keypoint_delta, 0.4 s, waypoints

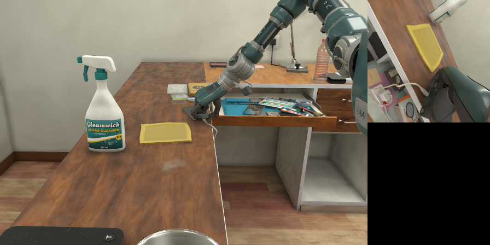R 75 409 1121, -10 94 33, -95 1 -31, 13, tips 17 27 106, 17 66 108, 6 44 75, -10 40 66, -22 39 60. Camera 759, 0 35 94, 100 0 0

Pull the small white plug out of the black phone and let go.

R500514501496500496504500499t500500500i500500500m500500500r500500500l500500500
